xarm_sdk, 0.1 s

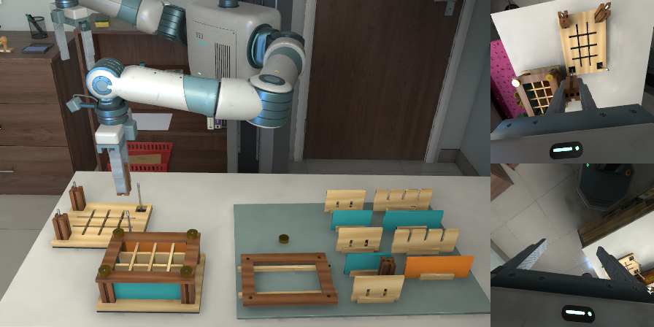R 453 -271 310, 0 0 -100, 0 100 0, 128. L 680 216 185, 0 0 -100, -79 -62 0, 27. Base. Camera 1204 1005 801, -66 -53 -52, -63 77 1
right.set_servo_cartesian([452.9, -271.1, 310.2, 180.0, -0.2, 180.0])
right.set_gripper_position(850)
left.set_servo_cartesian([680.1, 215.7, 185.4, 179.8, 0.1, -51.9])
left.set_gripper_position(182)
base.move(0.0, 0.0, 0.0)

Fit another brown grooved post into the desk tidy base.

right.set_servo_cartesian([452.7, -271.1, 310.3, 180.0, -0.1, 180.0])
left.set_servo_cartesian([678.9, 216.0, 161.3, 179.8, 0.2, -51.9])
left.set_gripper_position(1)
